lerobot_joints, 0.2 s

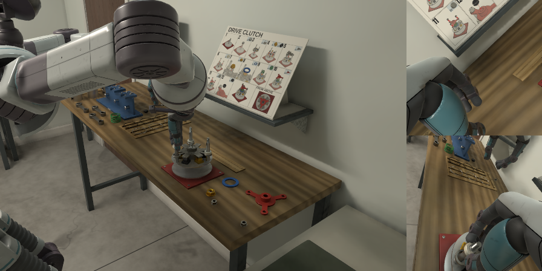R joints -17 120 19 129 110 -20 -20, 534 -225 143, 2 3 -100, 49 87 3, 16, tips 21 40 153, 34 78 154, 9 75 153. L joints 110 45 -86 124 58 -79 67, 638 50 206, -2 2 -100, -97 25 2, 29, tips 21 -33 153, 33 -82 155, 9 -82 155. Torso joints 490. Base. Camera -63 -1185 702, 54 73 -42, 80 -60 0
{"right_j1.pos": -16.8, "right_j2.pos": 119.7, "right_j3.pos": 19.3, "right_j4.pos": 129.2, "right_j5.pos": 109.5, "right_j6.pos": -20.4, "right_j7.pos": -19.9, "right_grip.pos": 13, "right_thumb_x.pos": 21.0, "right_thumb_y.pos": 39.8, "right_thumb_z.pos": 153.0, "right_index_x.pos": 34.0, "right_index_y.pos": 77.9, "right_index_z.pos": 154.2, "right_middle_x.pos": 8.7, "right_middle_y.pos": 74.5, "right_middle_z.pos": 153.4, "left_j1.pos": 110.0, "left_j2.pos": 44.6, "left_j3.pos": -86.3, "left_j4.pos": 124.2, "left_j5.pos": 57.6, "left_j6.pos": -78.9, "left_j7.pos": 67.1, "left_grip.pos": 24, "left_thumb_x.pos": 20.8, "left_thumb_y.pos": -33.3, "left_thumb_z.pos": 152.9, "left_index_x.pos": 33.3, "left_index_y.pos": -82.2, "left_index_z.pos": 154.6, "left_middle_x.pos": 8.9, "left_middle_y.pos": -82.4, "left_middle_z.pos": 154.5, "t1.pos": 490.4, "forward.pos": 0.0, "left.pos": 0.0, "turn_left.pos": 0.0}

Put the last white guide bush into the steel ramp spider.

{"right_j1.pos": -19.5, "right_j2.pos": 120.9, "right_j3.pos": 18.5, "right_j4.pos": 128.7, "right_j5.pos": 107.2, "right_j6.pos": -17.3, "right_j7.pos": -19.0, "right_grip.pos": 1, "right_thumb_x.pos": 22.5, "right_thumb_y.pos": 50.9, "right_thumb_z.pos": 150.2, "right_index_x.pos": 32.5, "right_index_y.pos": 70.2, "right_index_z.pos": 151.8, "right_middle_x.pos": 8.7, "right_middle_y.pos": 72.5, "right_middle_z.pos": 152.6, "left_j1.pos": 110.0, "left_j2.pos": 44.6, "left_j3.pos": -86.2, "left_j4.pos": 124.1, "left_j5.pos": 57.6, "left_j6.pos": -78.9, "left_j7.pos": 67.1, "left_grip.pos": 24, "left_thumb_x.pos": 20.9, "left_thumb_y.pos": -33.9, "left_thumb_z.pos": 152.9, "left_index_x.pos": 33.6, "left_index_y.pos": -81.5, "left_index_z.pos": 154.0, "left_middle_x.pos": 8.8, "left_middle_y.pos": -81.8, "left_middle_z.pos": 153.9, "t1.pos": 490.2, "forward.pos": 0.0, "left.pos": 0.0, "turn_left.pos": 0.0}
